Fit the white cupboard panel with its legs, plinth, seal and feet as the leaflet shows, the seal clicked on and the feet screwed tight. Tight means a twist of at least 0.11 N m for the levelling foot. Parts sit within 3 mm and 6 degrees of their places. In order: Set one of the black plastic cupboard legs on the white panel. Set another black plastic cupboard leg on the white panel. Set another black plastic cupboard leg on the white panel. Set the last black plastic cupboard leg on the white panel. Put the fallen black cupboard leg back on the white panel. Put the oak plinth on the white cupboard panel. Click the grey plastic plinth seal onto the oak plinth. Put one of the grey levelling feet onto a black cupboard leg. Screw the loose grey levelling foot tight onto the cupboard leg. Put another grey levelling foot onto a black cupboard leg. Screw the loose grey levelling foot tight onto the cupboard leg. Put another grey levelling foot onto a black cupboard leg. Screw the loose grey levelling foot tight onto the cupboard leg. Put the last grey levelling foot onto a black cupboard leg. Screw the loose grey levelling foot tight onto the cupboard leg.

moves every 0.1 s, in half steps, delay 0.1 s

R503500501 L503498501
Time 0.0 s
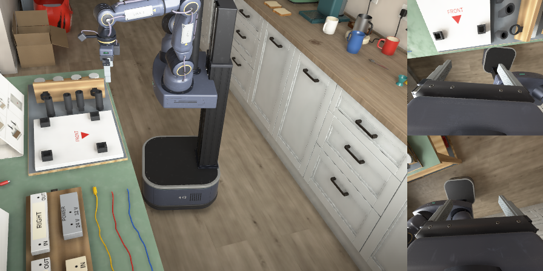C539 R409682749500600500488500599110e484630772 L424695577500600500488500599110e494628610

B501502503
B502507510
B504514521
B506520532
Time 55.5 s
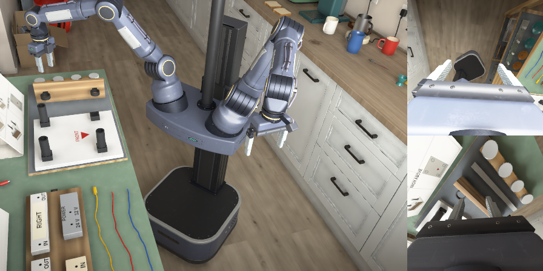C539 R347719617500600499538501593050e422640609 L564695478500600500408500460110e581628554

R494500595501540502500 L503500501498460501500
R499500597500540500500e478516516 L503500501498460501500
R505498597500540500500e479516518 L503498501500460500500
R512498593500538500500e486510522 L503498501500462500500
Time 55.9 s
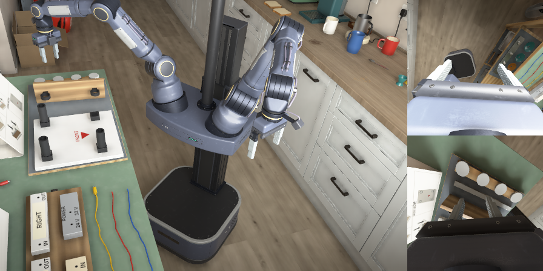C539 R346719640500600500565500576050e418642613 L564695479500600500426500433110e581628555

R524498597500540500500e490506527 L503500501500462500500
R531498599500540500500e492504526 L503500501500460500500
R537498597501542502500 L503500501500460500500
R538498595501540502500 L503500501500460500500
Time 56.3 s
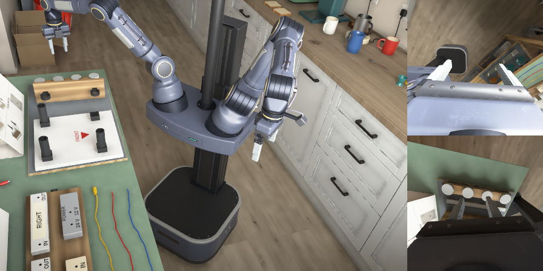C539 R351719659500600500584500554050e415644618 L564695478500600500448500414110e581628554

R542498594500540500500 L503500501500460500500
R545498590500540500500 L501498502498460501500
R546500588500540500500 L501498502498460501500
R548500585500540500500 L503500501501462502500
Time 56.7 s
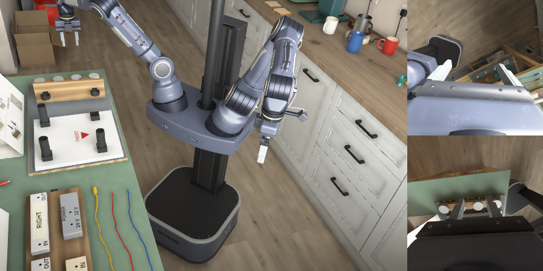C539 R359719678500600500596500527050e414645624 L564695479500600500475500403110e581628554

R551498584500540500500 L502500499501466502500
R557498582502540499500 L502500499500472500500
R561498581502540499500
R565500580500540500500e490516533 L503500501500496500500
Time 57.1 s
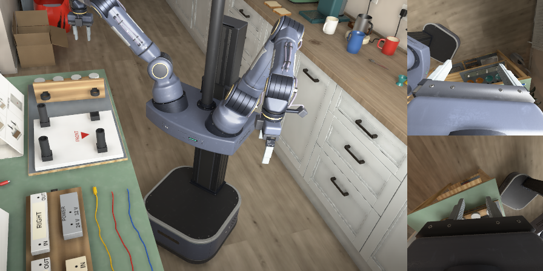C539 R370719696500600500600500498050e413647631 L564695479500600500497500400110e581628554

R573498579500540500500e491518535
R576498576500540500500
R583498578500540500500
R581500572500538500500
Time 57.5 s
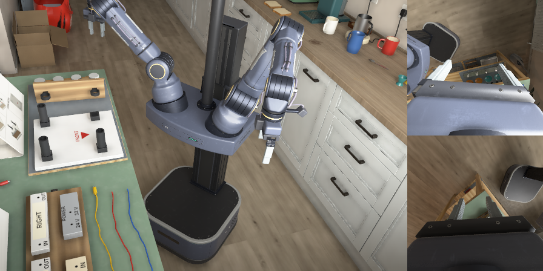C539 R384719712500600500595500470050e411650638 L564695479500600500498500400110e581628554

R574500564500534500500
R561498549502528499500
R537498528502516499500
R513498508
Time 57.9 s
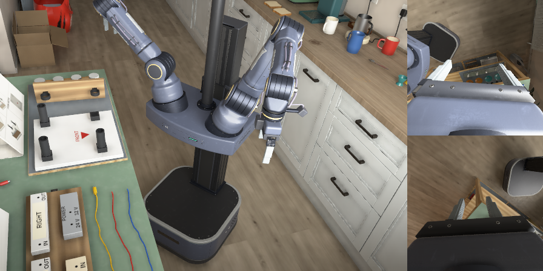C539 R399719724500600500586500449050e411653647 L564695479500600500498500400110e581628554

R502500499500500500500
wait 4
L504500499
hold
hold
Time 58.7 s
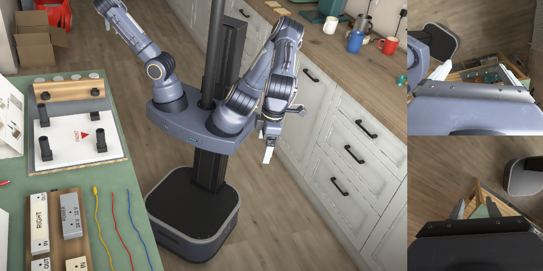C539 R399719724500600500586500448050e412653648 L564695479500600500498500400110e581628554

hold
B498499500
B493498500
B485495500
B477492500
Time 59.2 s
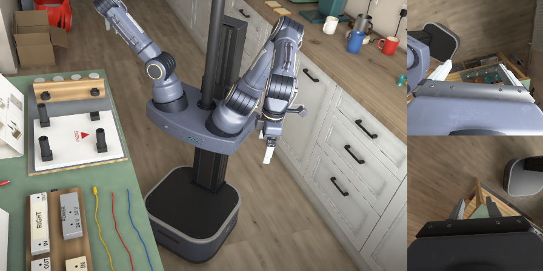C539 R399719725500600500586500448050e412653649 L564695479500600500498500400110e582628556

R503500503 B469489500
L502496506 B462486500
B455483500
B449482500
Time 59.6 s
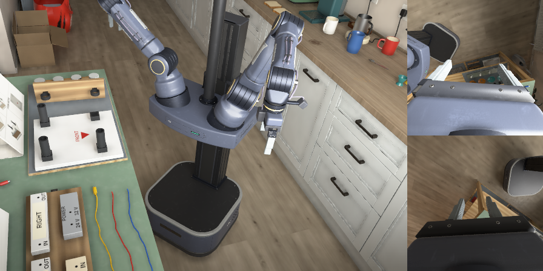C539 R402719737500600500586500448050e414653661 L567695492500600500498500400110e584628568

B444480500
B438478501
B436477501
B433476500
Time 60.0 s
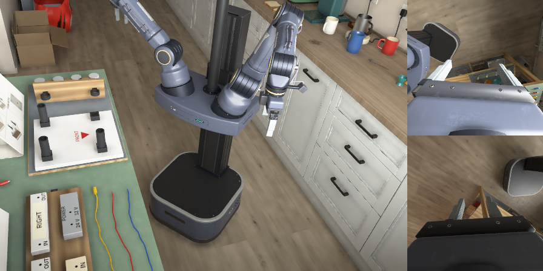C539 R406719758500600500586500448050e419653685 L571695512500600500498500400110e589628592

B430475500
B430475500
B429475500
B433476500
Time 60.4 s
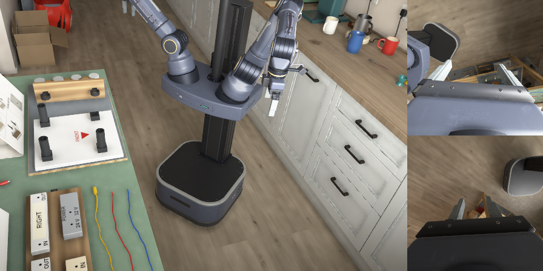C539 R412719791500600500586500448050e425653714 L578695546500600500498500400110e595628622

B433476500
B438477500
B440478500
B444480500
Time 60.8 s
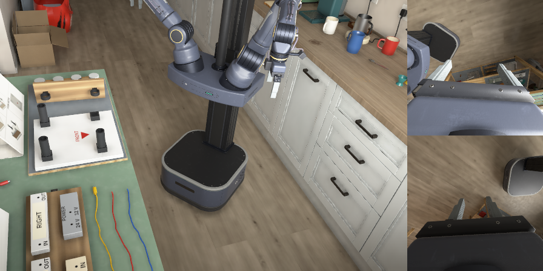C539 R418719820500600500586500448050e431653743 L584695574500600500498500400110e601628650

B450483500
B456485500
B463487500
B472490500
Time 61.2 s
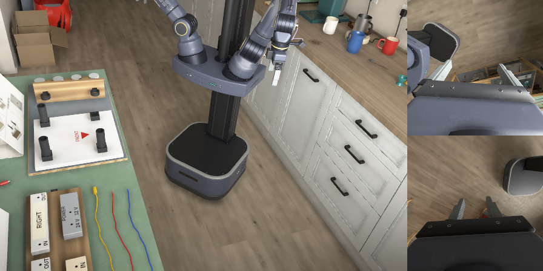C539 R422719840500600500586500448050e436653765 L588695594500600500498500400110e605628672

B480492500
B487495500
hold
hold
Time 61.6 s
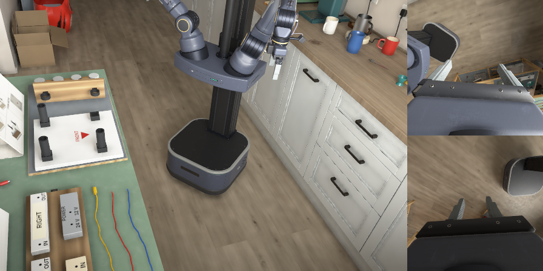C539 R425719852500600500586500448050e437653775 L590695607500600500498500400110e607628682

hold
hold
hold
R471500476500488500500
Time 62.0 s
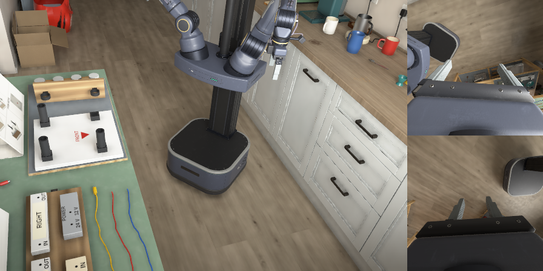C539 R425719852500600500586500448050e437653775 L590695606500600500498500400110e607628682

R439502449500476500500
R420502430500470500500
R418502426500468500500
R418504420500466500500
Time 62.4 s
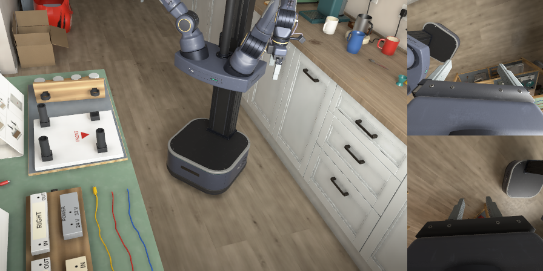C539 R414720843500600500592500461050e437651769 L590695606500600500498500400110e607628682

R421504415500464500500
R427502413500464500500e500490456
R431502407498464501500e502492455
R440504404498462501500e506488456
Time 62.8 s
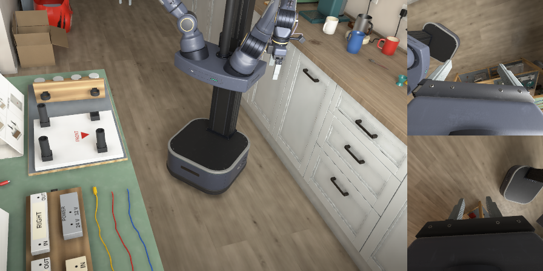C539 R398720826500600500599500485050e437648760 L590695606500600500498500400110e607628682

R450504401498462501500
R461502397498460501500
R470504392501460502500
R483504392500462500500
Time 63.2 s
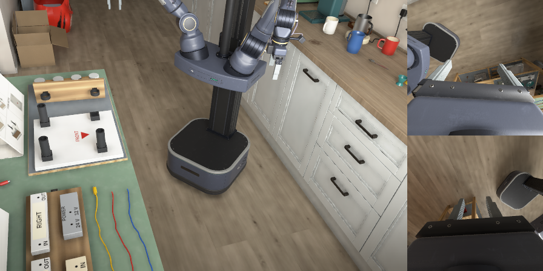C539 R386721805500600500599500513050e440645751 L590695606500600500498500400110e607628682

R485502387500462500500
R490500387500464500500
R492502387498464501500
R494502388498466501500
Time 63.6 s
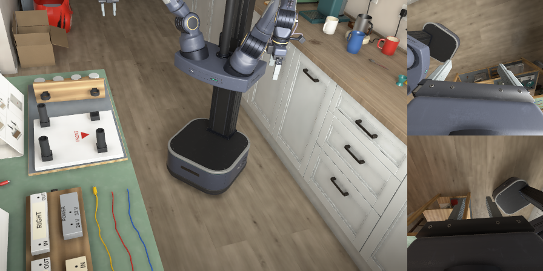C539 R383722781500600500592500539050e447639744 L590695606500600500498500400110e607628682

R496502387500468500500e521490470
R499502384500466500500e518494466
R502502386500466500500
R502502386500464500500
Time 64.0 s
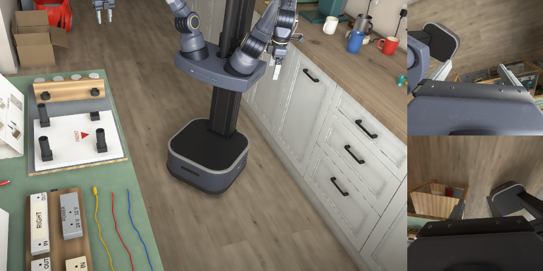C539 R382723757500600500580500560050e452636738 L590695606500600500498500400110e607628682

R505502389498464501500
R510504391497462499500
R518506391499462498500
R527506392500460500500
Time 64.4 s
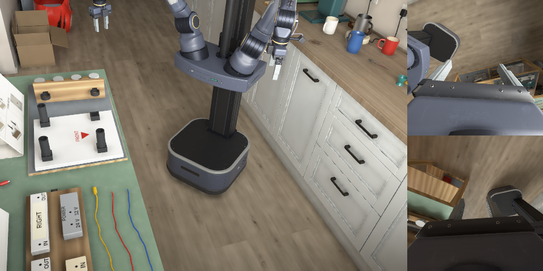C539 R383724734500600500561500579050e455636733 L590695606500600500498500400110e607628682

R537506395500460500500
R549508399498462501500
R556508401498462501500
R564508403500462500500
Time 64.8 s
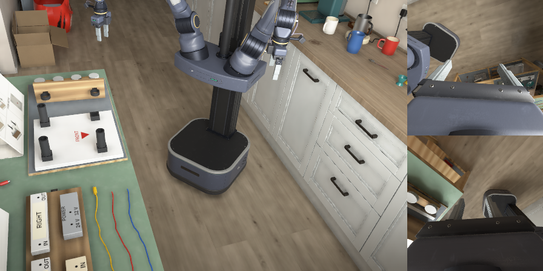C539 R390726712500600500536500593050e459635728 L590695606500600500498500400110e607628682

R568510408500462500500
R572512413500462500500e530494477
R576512418500460500500e530494477
R578512423500460500500e528496482
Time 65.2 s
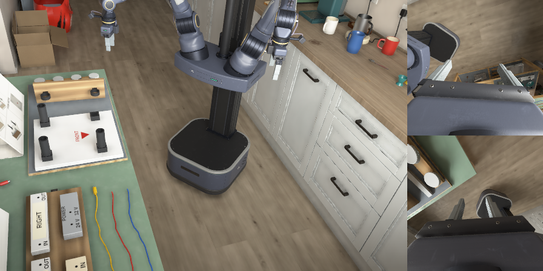C539 R403728692500600500510500600050e465633724 L591695606500600500498500400110e607628682

R576514432497460499500e523496488
R571514447497460499500
R568514456500460500500
R564516464500460500500
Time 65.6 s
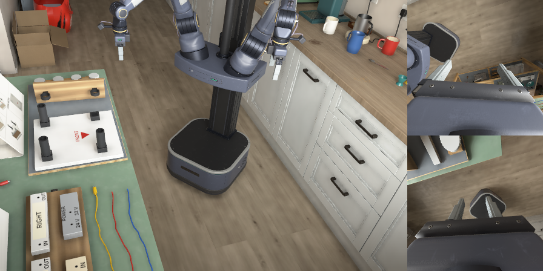C539 R419731677500600500480500598050e471632721 L591695606500600500498500400110e607628682

R566518463500458500500
R565518468500460500500
R568520469500460500500
R567522473499460498500
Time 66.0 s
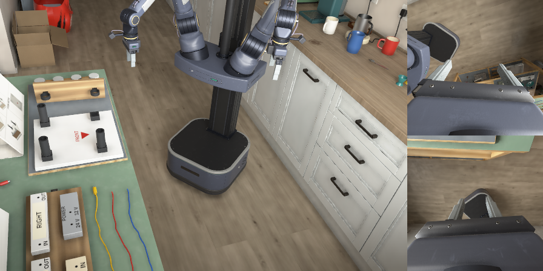C539 R432735670499600500453500588050e474632720 L591695606500600500498500400110e607628682

R568522475499460498500
R568522482500462500500
R571524485500460500500
R570526489500460500500
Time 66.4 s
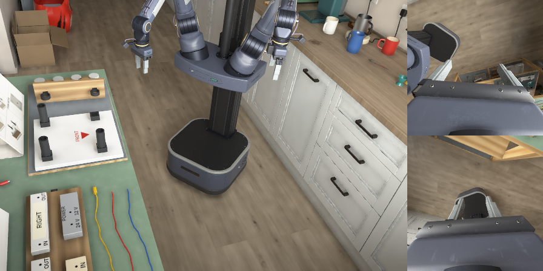C539 R446740664500600500430500571050e477632718 L591695606500600500498500400110e607628682

R570526494500462500500
R561524499500466500500
R549520502499472498500
R529510505497484499500
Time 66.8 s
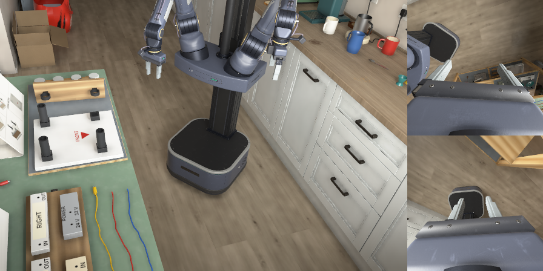C539 R461745662499600501413499549050e480632715 L591695606500600500498500400110e607628682

hold
hold
hold
hold
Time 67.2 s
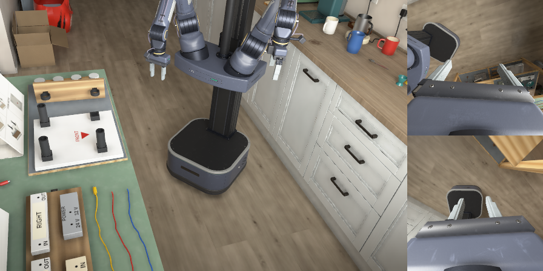C539 R464746663500600500410500543050e480632716 L591695606500600500498500400110e607628682

hold
hold
R497498503
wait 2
R501500504
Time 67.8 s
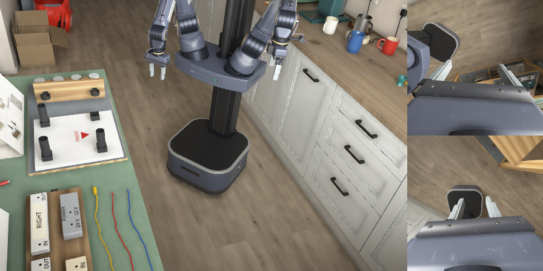C539 R464746663500600500410500543050e480632716 L591695606500600500498500400110e607628682

hold
R501500502 L499500503
R499504503 L499504503
R499512503e505514496 L501512502e500514500
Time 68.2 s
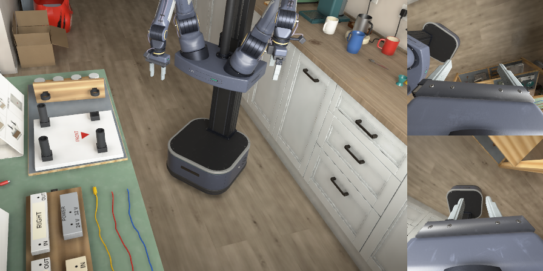C539 R464747663500600499410500543050e480632716 L591695606500600500498500400110e607628682

R501520502e506524498 L501518502e500524500
R501526502e502530499 L501524502e500532500
R501528502e500532500 L499528503e500532500
R501538502e499540498 L499538504e500538500
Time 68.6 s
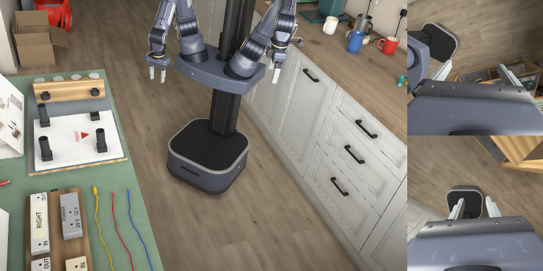C539 R464751663500600500410500543050e481636715 L591700606500600500498500400110e607632682

R501544502e499544496 L501544504e500542500
R499550503e499548492 L501550502e499544498
R499548503e499546492 L501548502e499542498
R501548502e498546494 L499548503e499544498
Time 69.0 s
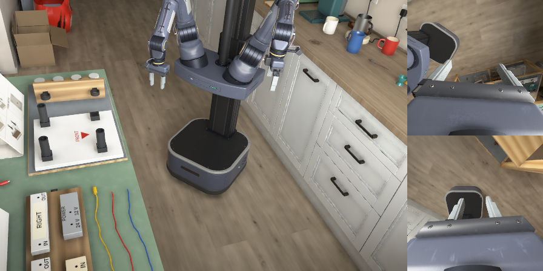C539 R464761663500600500410500543050e481644715 L591710606500600500498500400110e607640682

R501542502e499544498 L499540503e500542500
R501540502e500544500 L499538503e500544500
R499542503e499544498 L501542502e500544500
R499542503e500544500 L501540502e500544500
